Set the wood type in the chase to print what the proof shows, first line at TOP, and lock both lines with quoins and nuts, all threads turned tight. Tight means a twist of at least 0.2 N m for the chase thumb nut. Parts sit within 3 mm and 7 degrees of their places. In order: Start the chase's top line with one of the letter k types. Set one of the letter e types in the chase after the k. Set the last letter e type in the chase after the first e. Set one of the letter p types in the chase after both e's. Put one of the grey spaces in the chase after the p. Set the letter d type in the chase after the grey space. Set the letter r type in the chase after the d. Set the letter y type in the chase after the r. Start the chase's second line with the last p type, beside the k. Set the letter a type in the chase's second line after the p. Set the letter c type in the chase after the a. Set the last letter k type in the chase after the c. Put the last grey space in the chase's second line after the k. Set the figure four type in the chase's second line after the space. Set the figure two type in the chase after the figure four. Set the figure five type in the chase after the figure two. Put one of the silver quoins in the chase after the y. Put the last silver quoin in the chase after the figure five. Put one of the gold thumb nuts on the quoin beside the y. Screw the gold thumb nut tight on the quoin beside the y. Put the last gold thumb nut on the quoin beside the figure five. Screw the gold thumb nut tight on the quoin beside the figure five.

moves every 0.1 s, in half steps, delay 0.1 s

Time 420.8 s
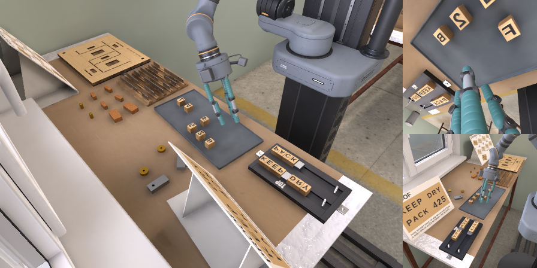C543 R516653431530588464444547568042e525541479

R423500569500504500500e463516543
R421502569
R421502569502502499500
R428502565502502499500
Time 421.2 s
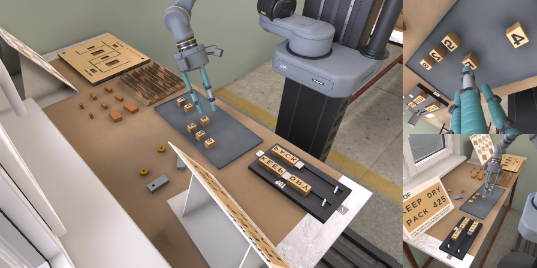C543 R499653447530588463446548569042e516544489

R434504558501502502500
R450514544501502502500
R467520527
R483514513
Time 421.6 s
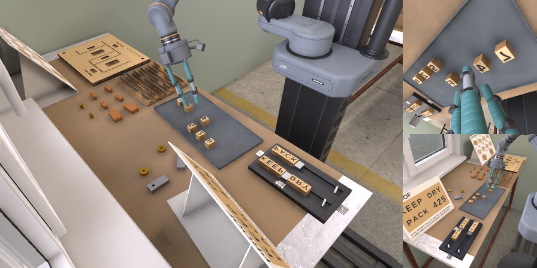C543 R486655458530588462447548570042e508549496

hold
R500500500
hold
R499504498
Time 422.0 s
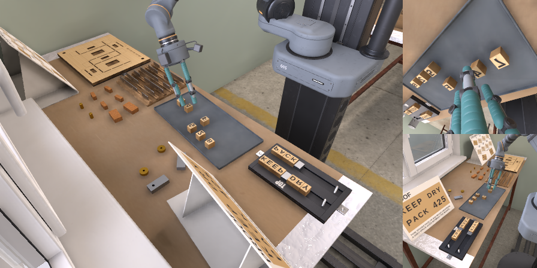C543 R485656459529588463447547570042e506551497

R499516496
R496530495
R495528498
R497518499
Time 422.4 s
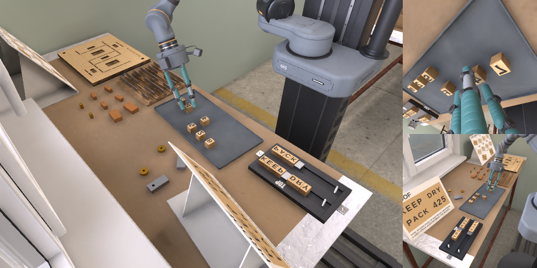C543 R484660459529588463447547570042e504553496

R500508500
hold
hold
R500500500501500502487
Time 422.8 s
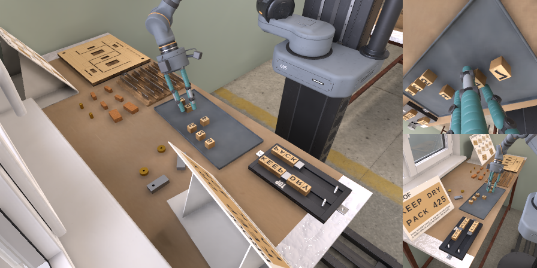C543 R484662459529588463447547570042e503554496

hold
hold
hold
R500496500500500500494
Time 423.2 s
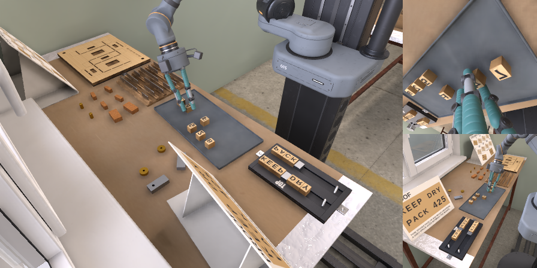C543 R484662458528588463446547570031e504554495

R503470497
R510444492501500497500
R536446470
R561464446501498497505e546466475
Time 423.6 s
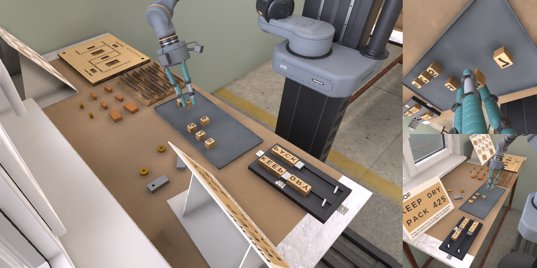C543 R486654457528589463447546571031e507550495

R575482432503498497500e544474463
R578492429502498495500e538480458
R576498429501498496500
R578500429501496497500
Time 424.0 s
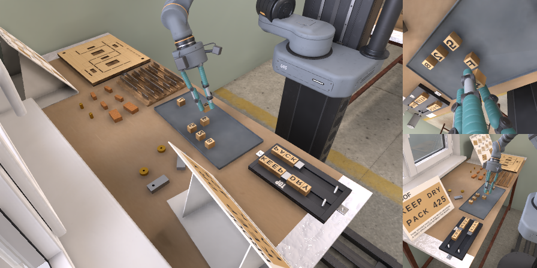C543 R502651442531589466447546571031e516543488

R578500429501496497500
R576500429501498497500
R577500431501498496500
R577498431501498496500
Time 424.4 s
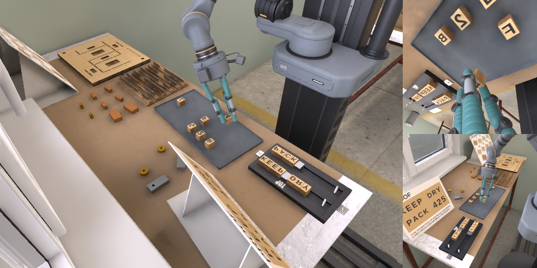C543 R520651426533589468446546571031e524540478

R578498429503498497500
R578500429
R576500429501498497500e534504453
R577500431501498496500e533506456
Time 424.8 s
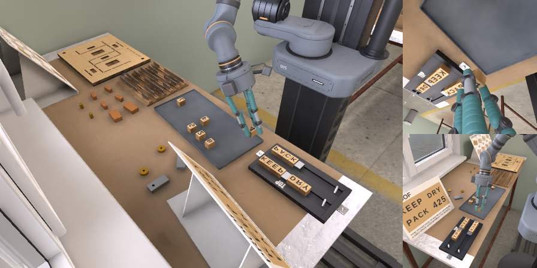C543 R537651411535589470446545571031e531539466

R578500429501498496500e530508448
R576500428501498497500e533508450
R576498429501498497500
R577500431501498497500
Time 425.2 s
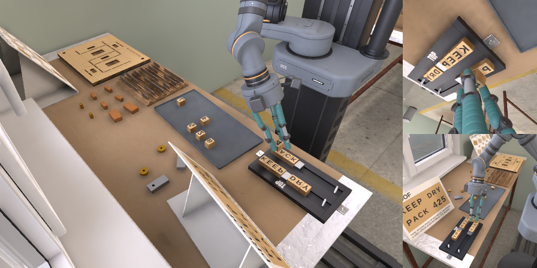C543 R554651395538589473446545571031e538541455

R571506433
R563514441499500498500
R543528461499500496500
R519538482499498498500
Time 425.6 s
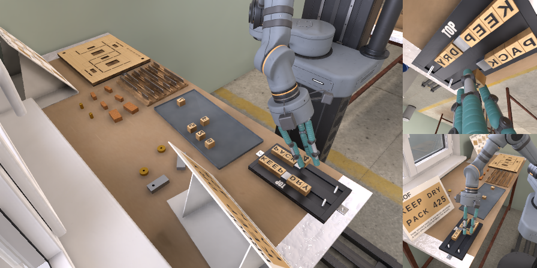C543 R570653382539588474446545571031e545544443

R504526494
hold
hold
hold
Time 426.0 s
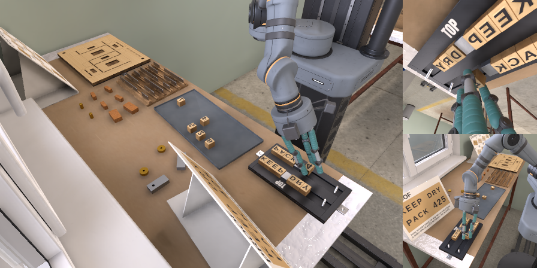C543 R571658380540588474445546570031e546548439

hold
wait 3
R497504503
R495508504500498500500
R497508503
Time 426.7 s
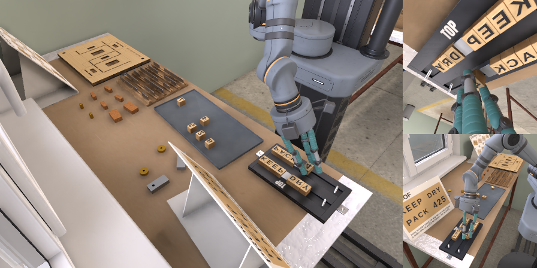C543 R571658381540588474445545570031e546548439

R496508501
R498506501499500503500
R498502501498500505500
R501502502490498512500
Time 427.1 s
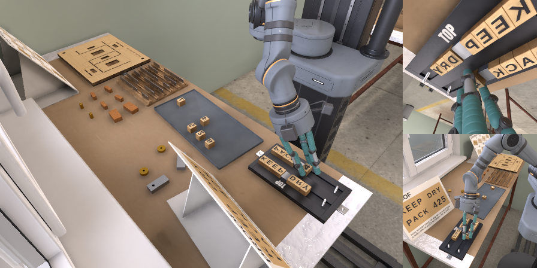C543 R570660381539588474444545570031e546549439

R501504504483498517500
R498506505488500513500
R496508506496500506500
hold
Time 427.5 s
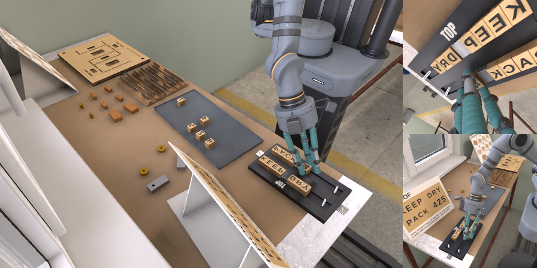C543 R570661382531589466440545566031e550548444

R496504501500500500510
R496502501500500500508
hold
hold
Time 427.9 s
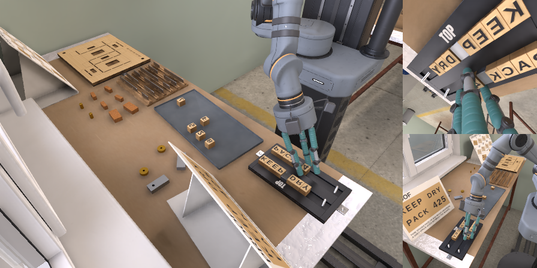C543 R570661382531589466440546566038e550549444

R499498503
R492476507
R481456511
R452460526500502500500
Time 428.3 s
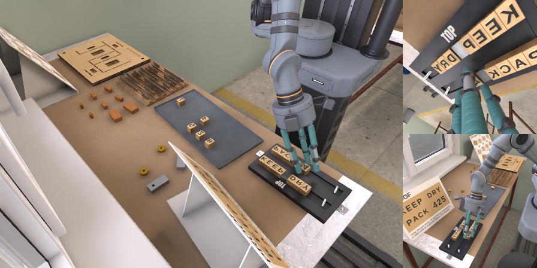C543 R568657383531589466440546566039e550547446

R426480542500504500503
R413492549
R411498548502502499500
R408502546502504499500
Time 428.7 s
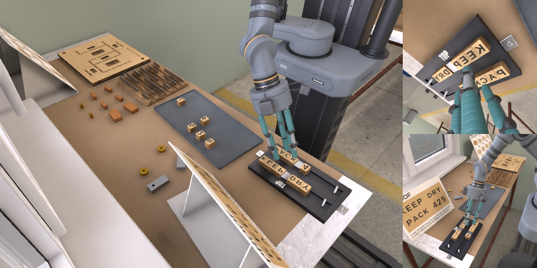C543 R552653392530589465441546567042e543542454

R409502548
R410500550500502500500
R411500548500504500500
R411502548500504500500
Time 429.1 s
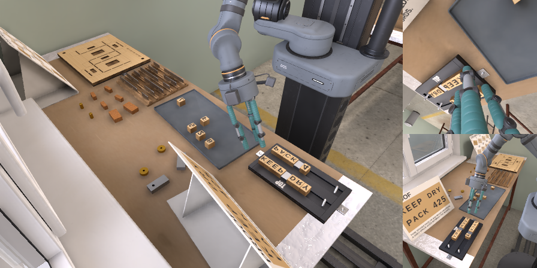C543 R532653403530589464443546568042e532542461

R411502548500504500500
R409500548e454516532
R411500548500504500500e457516533
R417502545e457516528
